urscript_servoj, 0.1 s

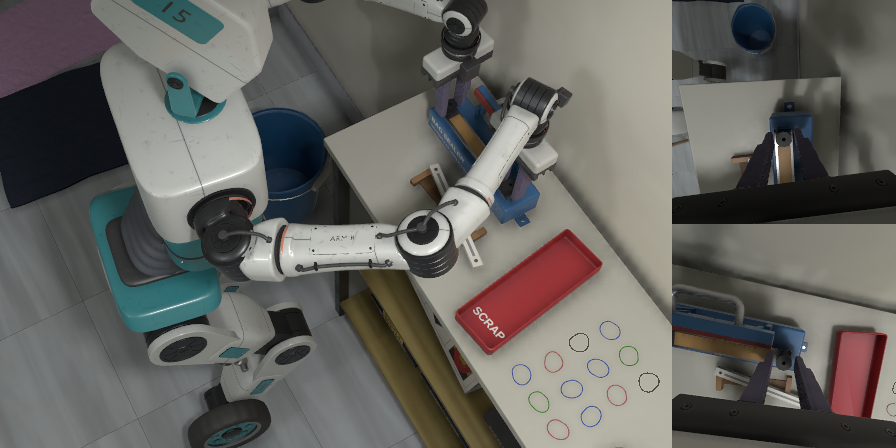R joints 107 31 -98 66 -77 96 24, 572 -225 87, 1 0 -100, 19 -98 0, 35. L joints 101 -3 -86 50 96 -99 -24, 545 -19 87, 0 0 -100, 97 22 0, 35. Torso joints 261. Base. Camera -54 -970 1620, 17 45 -88, 93 -37 -1
servoj([1.8595, 0.5349, -1.7174, 1.1605, -1.3489, 1.6677, 0.4270]) # right
rq_move(185) # right
servoj([1.7568, -0.0448, -1.5004, 0.8727, 1.6779, -1.7354, -0.4110]) # left
rq_move(186) # left
set_torso([0.261])
set_base([0.000, 0.000, 0.0000])

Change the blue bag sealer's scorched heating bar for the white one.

servoj([1.8707, 0.5318, -1.7376, 1.1602, -1.3357, 1.6608, 0.9407]) # right
servoj([1.7405, -0.0462, -1.4685, 0.8735, 1.6448, -1.7511, -0.9149]) # left
